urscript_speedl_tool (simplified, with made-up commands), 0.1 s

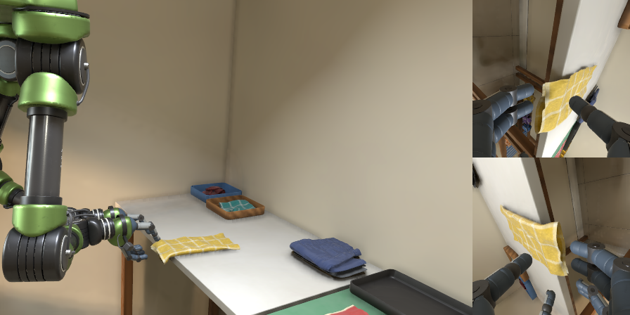R -230 534 1204, 59 60 54, -60 77 -21, 45, tips 0 -32 146, 12 31 146, -12 31 146. L -271 554 1302, 79 56 23, 46 -80 38, 42, tips 0 30 145, 12 -29 147, -12 -29 147. Base. Camera 1376, 1 20 98, 100 -6 0

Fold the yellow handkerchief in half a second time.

right: speedl(in_tool([0.007, 0.057, 0.022, 0.16, -0.04, -0.02]), a=5)
right: rq_move(163)
right: set_thumb([0.000, 0.000, 0.000])
right: set_index([0.000, 0.000, 0.000])
right: set_middle([0.000, 0.000, 0.000])
left: speedl(in_tool([-0.024, -0.018, 0.013, -0.02, -0.13, 0.07]), a=5)
left: rq_move(170)
left: set_thumb([0.000, 0.000, 0.000])
left: set_index([0.000, 0.000, 0.000])
left: set_middle([0.000, 0.000, 0.000])
set_base([0.000, 0.000, 0.00])
